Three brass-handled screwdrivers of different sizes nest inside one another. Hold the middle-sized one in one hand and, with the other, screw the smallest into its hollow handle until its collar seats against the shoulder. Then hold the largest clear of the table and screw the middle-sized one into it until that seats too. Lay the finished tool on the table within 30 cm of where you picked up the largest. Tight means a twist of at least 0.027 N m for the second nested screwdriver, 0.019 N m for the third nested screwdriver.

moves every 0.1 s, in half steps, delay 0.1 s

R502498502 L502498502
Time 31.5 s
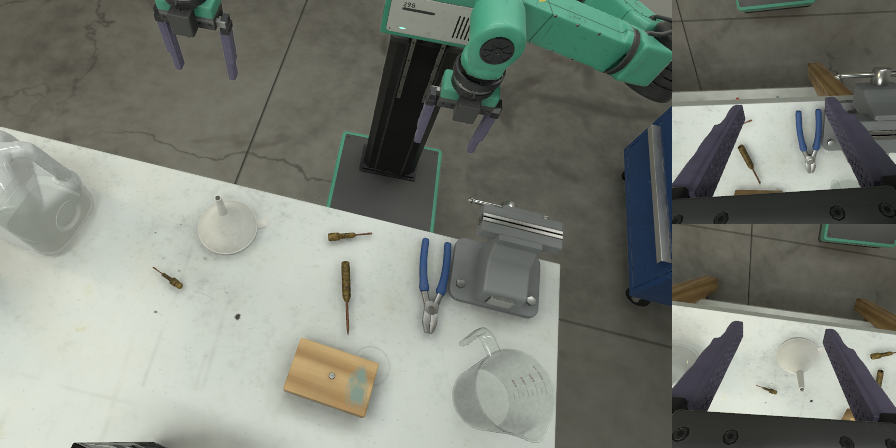C565 R449651386500600500598500482080e470585455 L550662362500600500598500482080e622620373

hold
R500498500498496500500
R494498496496488500500
R488498495492482501500
R483500491490476501500
R477500490488468503500
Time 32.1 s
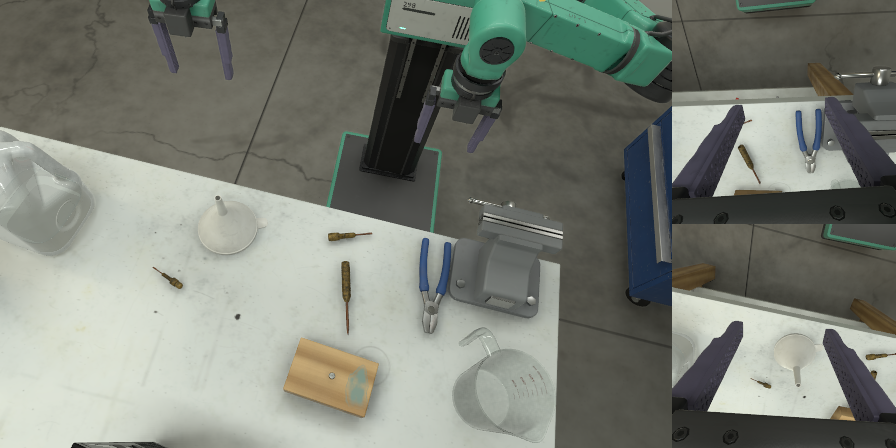C565 R446651384500600495600499495080e468587457 L550661362500600500598500482080e622620373

R473500486486460505500
R467502483482454505500 L504500502
R462504481481450508500e467542511
R460506479481446512500e465548511
R458508475479442514500
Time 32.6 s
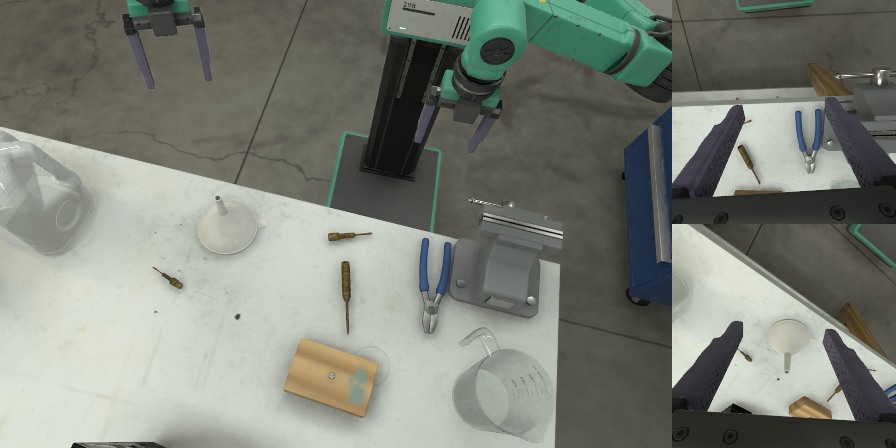C565 R437652380500598481594506533080e462594459 L550662362500600500598500482080e622620373

R456512471477438518500
R454518472478434522500e468560505
R453520470476432526500e468568501
R455526467476432528500e472570496
R459530463477432534500e475570490
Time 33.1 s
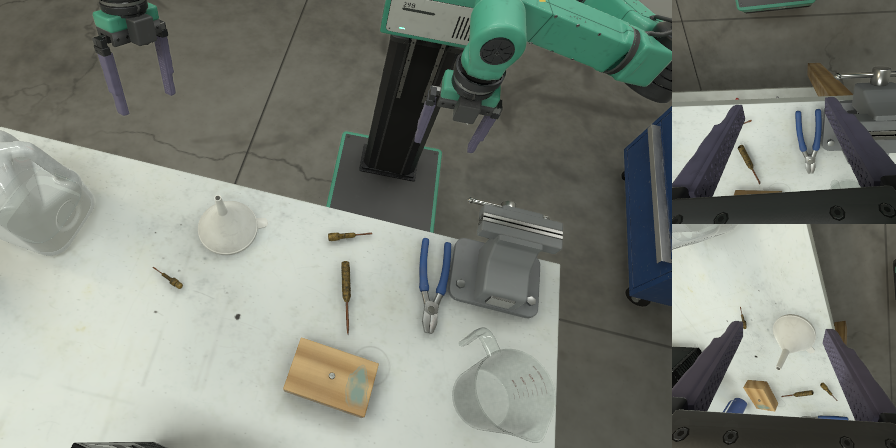C565 R424657371501592461556532577080e453610461 L550662362500600500598500482080e622620373

R463534461479432536500e481572487 L502498502
R469540458479434540500e484570481
R474544456481434542500e490572477
R482546451481434544500e492572471
R488550451483438543500e499570468
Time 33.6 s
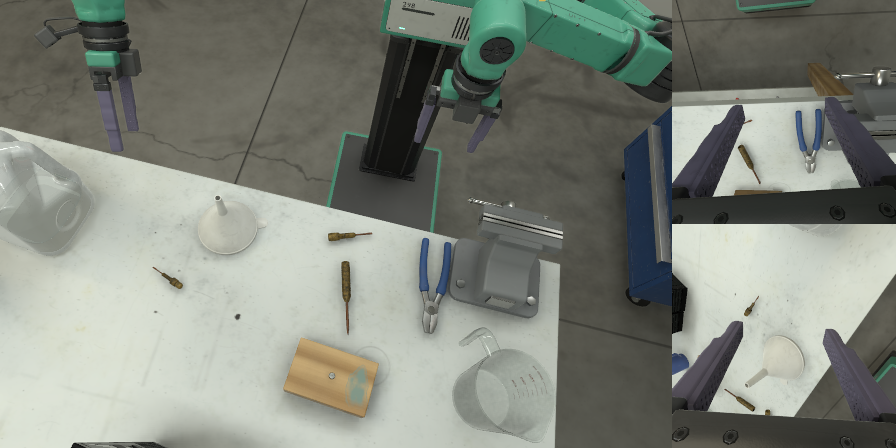C565 R414668360501583444487555582080e448629457 L550661362500600500598500482080e622620373

R496552448486440545500
R506552445486440545500
R516552443488442545500
R522548444489446543500e517552457
R528546446489450541500e519550456
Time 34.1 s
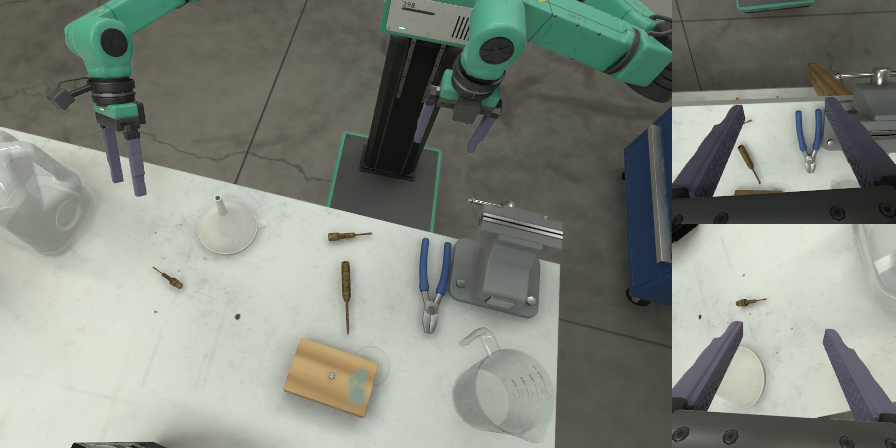C565 R415683344503576435426546550080e449646446 L550662362500600500598500482080e622620373

R530542447489452539500e521542458
R534538451491456537500e521534460
R537532455493460535500e521530462
R537528461494464531500e521526466
R535524465494468527500
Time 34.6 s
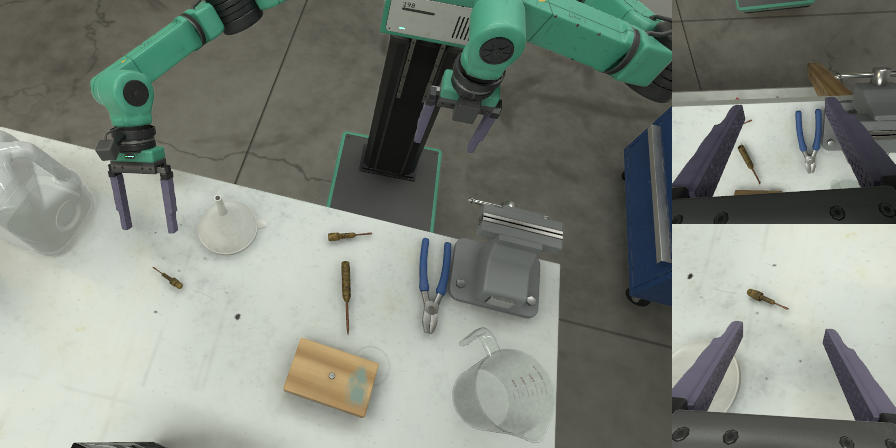C565 R423695330506572431402518510080e454657435 L550662362500600500598500482080e622620373

R532520471494474523500
R526514478495480518500
R521508484497484514500
R513504491499490508500
R508500497
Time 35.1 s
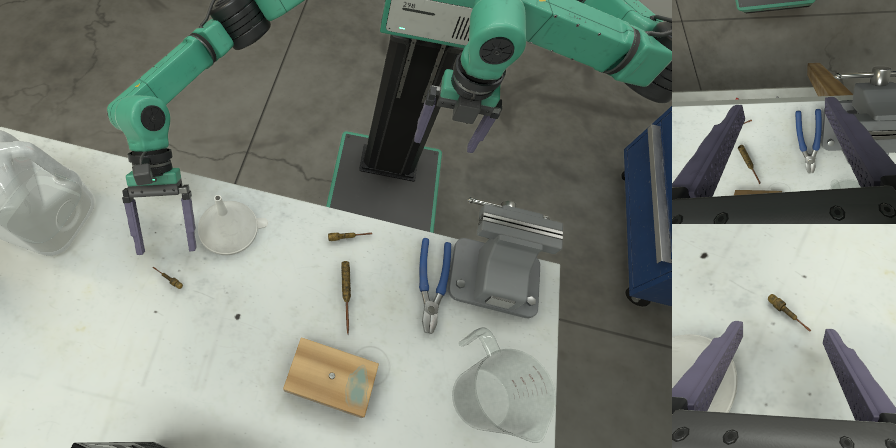C565 R430700323509571430401501489080e458660430 L550662362500600500598500482080e622620373

R504498500
hold
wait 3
R502496504
R504494506
hold
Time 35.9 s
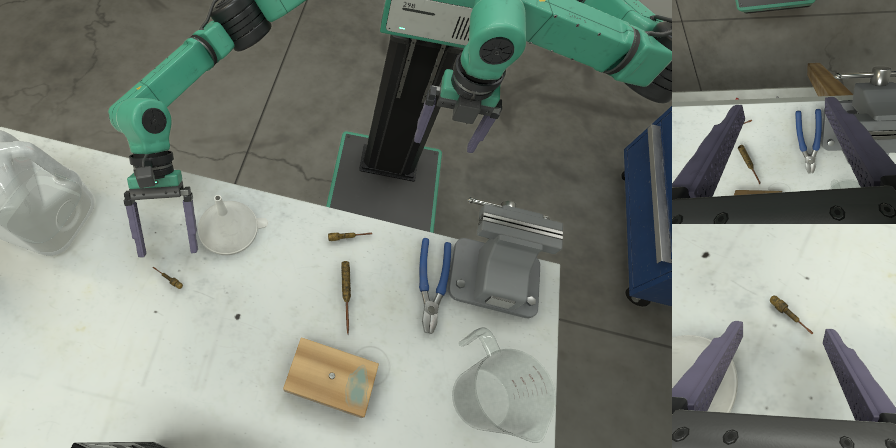C565 R430700323509571430401500488080e458661429 L550662362500600500598500482080e622620373

hold
hold
R504504498498498502500
R505510492
R507518485
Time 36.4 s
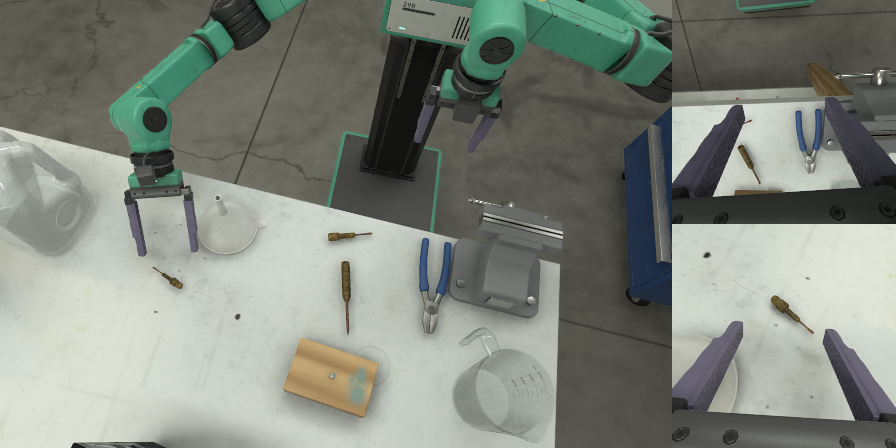C565 R431700323509571430401500487080e458661429 L550662362500600500598500482080e622620373

R508524477
R508526477
R506522479
R505514488
R504506494
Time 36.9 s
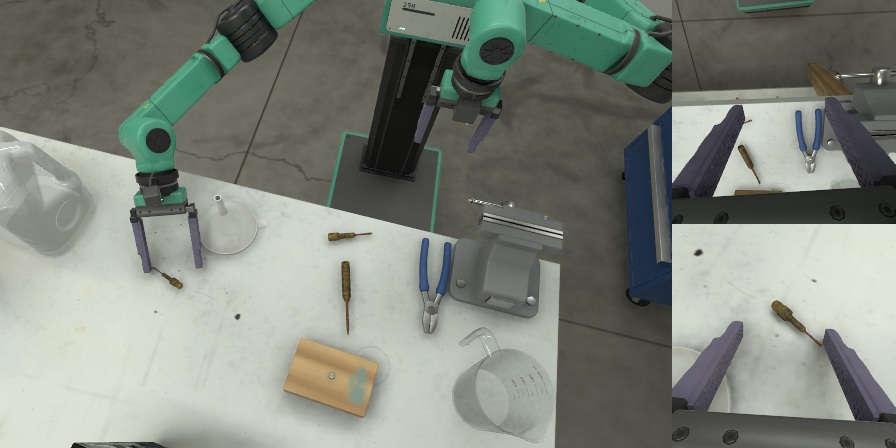C565 R432706317509571430401500487080e462661422 L550662362500600500598500482080e622620373

hold
R502502500
hold
R502502500500500500460
R502502500500500500460
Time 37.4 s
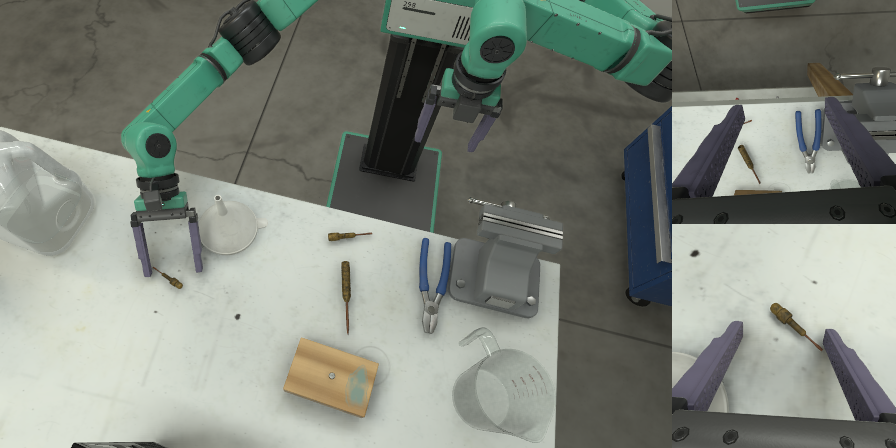C565 R432707316509570429401500487080e463661421 L550661363500600500598500482080e622620373

R502500500500500502460
R504500502500500502460
R502502502500500500460
hold
hold
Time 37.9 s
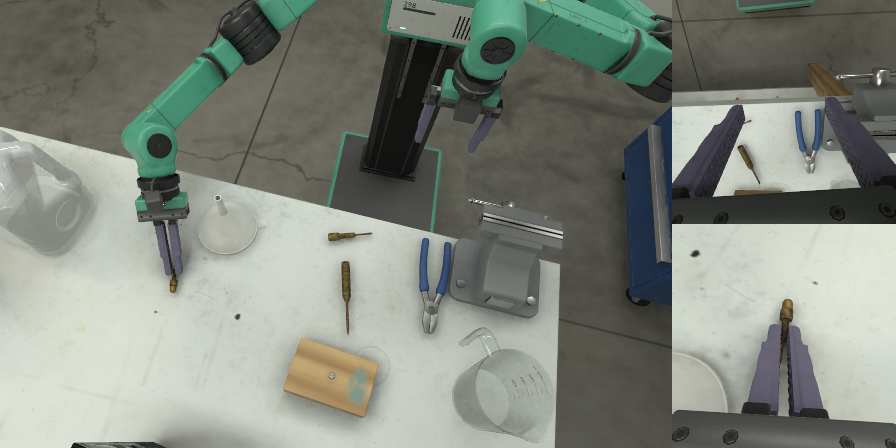C565 R432707316509570429401499487006e463661421 L551662362500600500598500482080e622620373

hold
hold
hold
R502490502 L502500494500492506460
R502476502 L503500484501482512460
R512448501500496500500 L506500471502466524460
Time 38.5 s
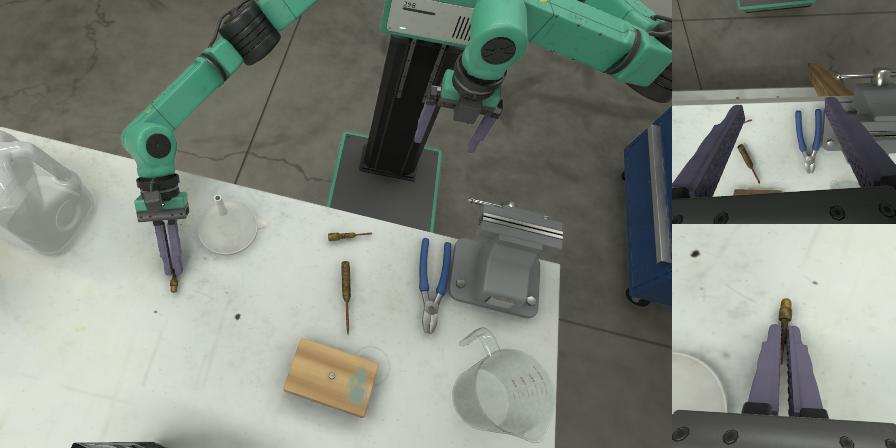C565 R432706316509570430401500487006e462661421 L550662361497600500599503486080e624620374

R526424502498488502500 L509498461505452534460
R548408502496478502500e492486501 L512498453511442539485
R566400503496470502500 L512498445517438543500
R580402502494462502500 L509498441522438544500
R588406501492458503500 L509496441526440544500
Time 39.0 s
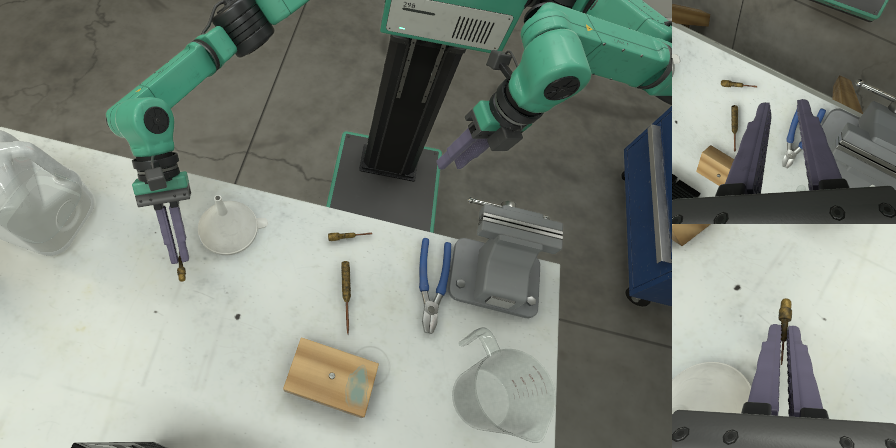C565 R441688316518569430404497473006e460657423 L552662350468595501590530530026e637626378

R594412501490456503500 L510496443532442544500
R598418500488456501500 L510494445536444543500
R602430502486456501500 L512492443540448545500
R604440502484458501500 L512492443546452545500e519518515
R606452502482458499500 L512492443550456544500
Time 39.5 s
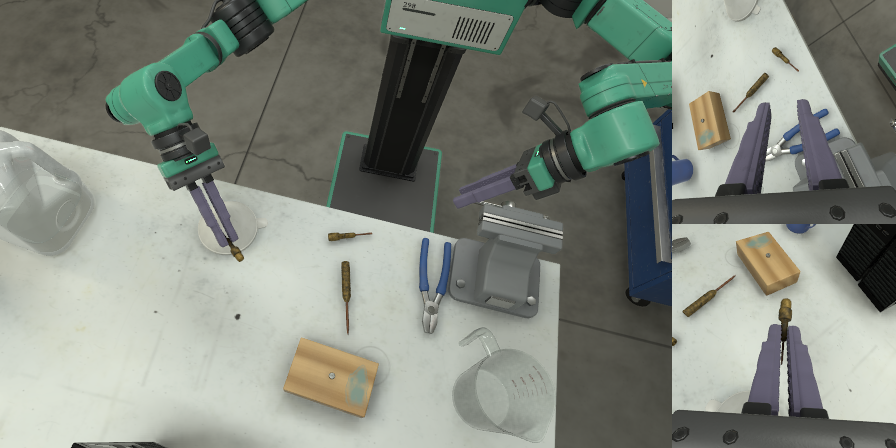C565 R466665316543564436422491438006e461653418 L554661334432573501544540581026e647634384

R610466501480458500500 L512492445552462544500
R613478503480460500500 L508494449549468540500
R617490503480462498500 L503496456545474537500
R619502503478462496500e542532477 L492498469534482527500
R621512505476462496500 L482502481521490516500
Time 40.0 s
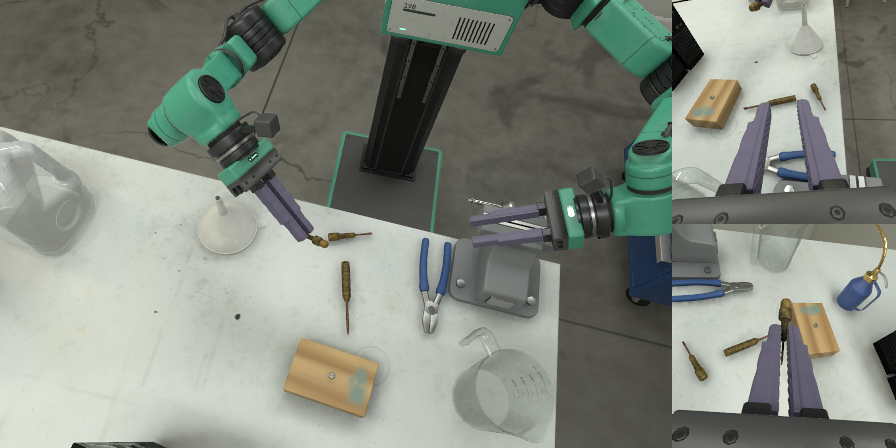C565 R496658315565553446450477417006e467657412 L556659319409542501503504600026e647640384

R621522505474464496500 L483504493511496507500
R621526505474466496500 L486504501
R613524505475470494500
R601520504480476496500 L498500504
R578510502486486497500
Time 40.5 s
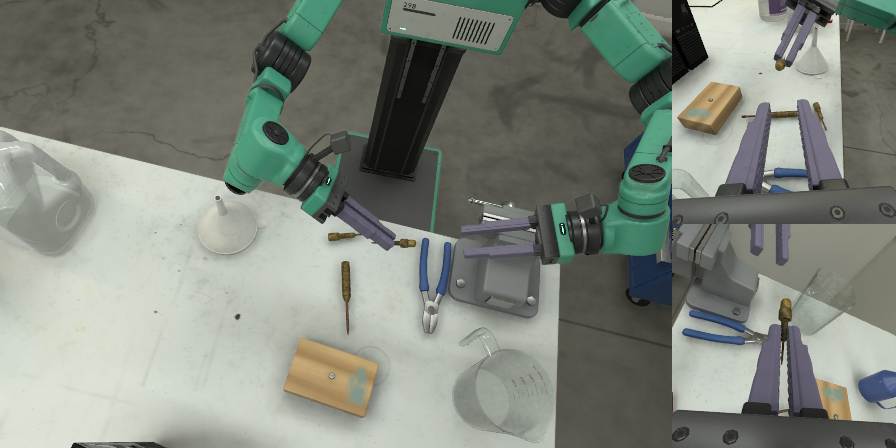C565 R529663316583539460477458412006e479666407 L553660316406534501498494600026e643642382

R554502504492492497500
R530496504
R514494503
R506494504
hold
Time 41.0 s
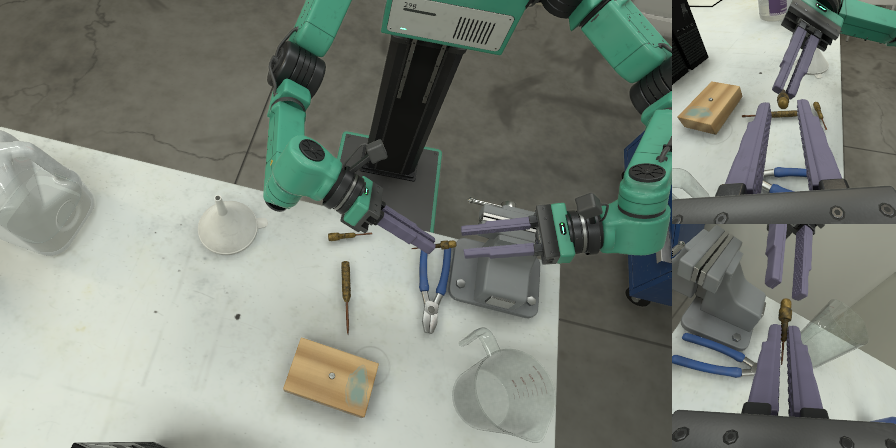C565 R542665316586535464483452414006e485668405 L553660316406534501498494600026e643642382

hold
hold
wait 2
R496498502 L498496506
hold
hold
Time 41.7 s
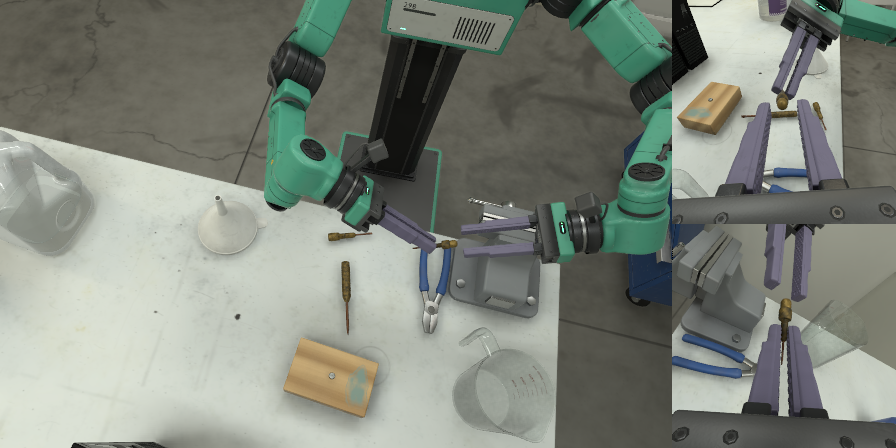C565 R542664316586535463483452414006e485668405 L553660316406534501498494600026e644642382

hold
R506496504500500502500
R514492505500502502500
R525486506500502502500
R529484506
R523488506
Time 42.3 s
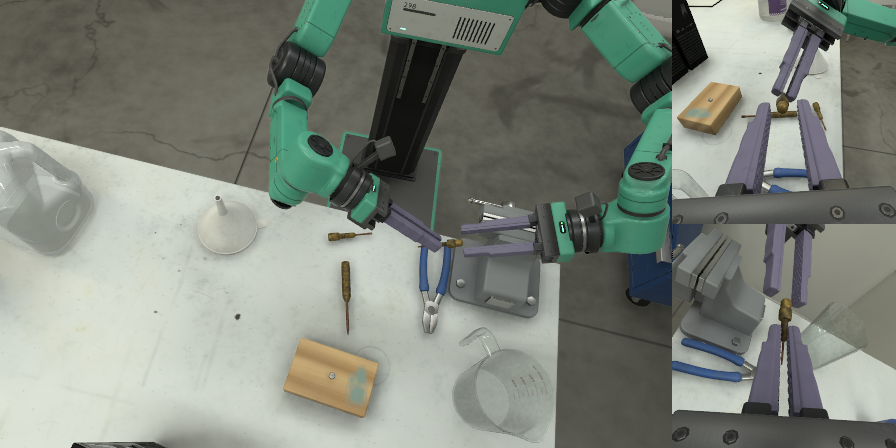C565 R545663316585536463483452414006e485668405 L553660316406534501498494600026e644642382

R514492505
R506496502
R502496502
hold
L498498504500500500474
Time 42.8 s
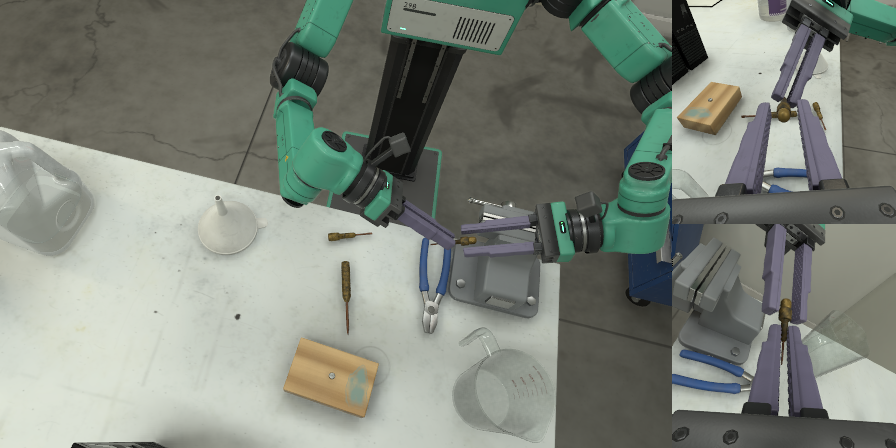C565 R549661316586536463483452414006e486668404 L553660316406534501498494600026e644642382

hold
hold
L500498502
hold
hold
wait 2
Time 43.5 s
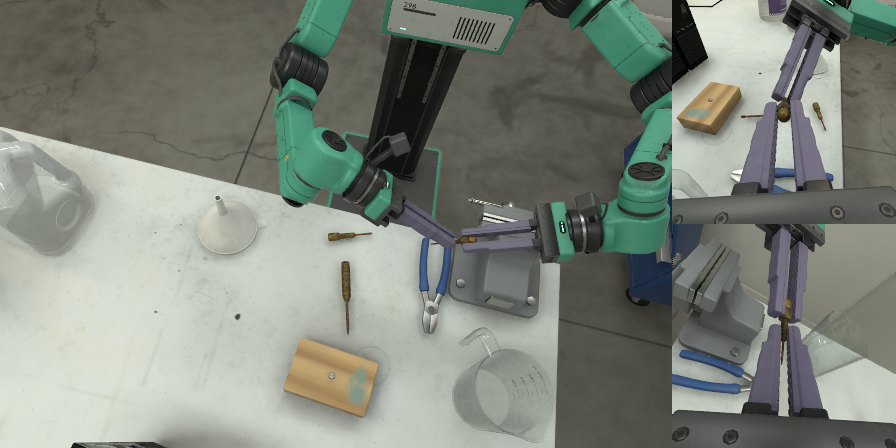C565 R549661316585536463483452414006e486668404 L553660316406534501498494600012e644642382

hold
hold
R500500502500500500520
hold
hold
